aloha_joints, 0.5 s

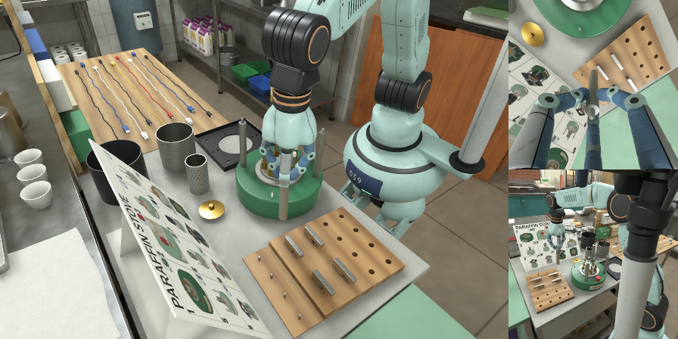R joints -15 14 82 -2 73 -92, 480 123 222, 0 1 -100, -30 95 0, 12, tips 0 -15 146, 12 7 146, -12 7 146. Torso joints 216. Base. Camera 789 478 627, -43 -64 -64, -83 56 0
[-0.258, 0.252, 1.437, -0.042, 1.282, -1.610, 0.09, 0.000, -0.015, 0.146, 0.012, 0.007, 0.146, -0.012, 0.007, 0.146, 0.216, 0.000, 0.000, 0.000]

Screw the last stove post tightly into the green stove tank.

[-0.115, 0.127, 1.610, -0.020, 1.235, -2.696, 0.00, 0.000, -0.001, 0.139, -0.005, -0.003, 0.135, 0.004, -0.003, 0.136, 0.216, 0.000, 0.000, 0.000]
